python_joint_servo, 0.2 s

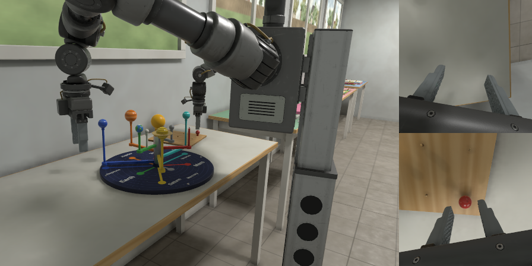R joints 98 66 -125 85 -63 6 -84, 457 -571 65, -1 0 -100, 24 -97 0, 40. L joints 125 48 -131 114 -69 16 -159, 473 371 231, 0 0 -100, -77 64 0, 65. Torso joints 721. Base. Camera -38 995 469, 29 -92 -26, -95 -30 3
right.servo_j([1.711, 1.150, -2.182, 1.489, -1.098, 0.096, -1.467])
right.gripper.move(0.040)
left.servo_j([2.185, 0.831, -2.283, 1.987, -1.199, 0.275, -2.773])
left.gripper.move(0.065)
torso.move(0.721)
base.move(0.000, 0.000, 0.000)

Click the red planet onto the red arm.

right.servo_j([1.642, 1.132, -2.181, 1.460, -1.034, 0.089, -1.467])
